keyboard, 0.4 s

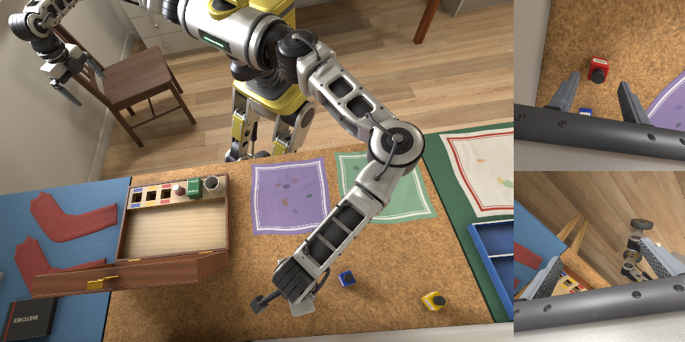R -623 523 630, 0 100 0, 40 0 92, 110. L -15 708 52, -1 100 0, -24 0 97, 55. Base. Camera 793, -14 87 47, 99 16 0

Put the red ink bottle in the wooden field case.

L> f37 e1
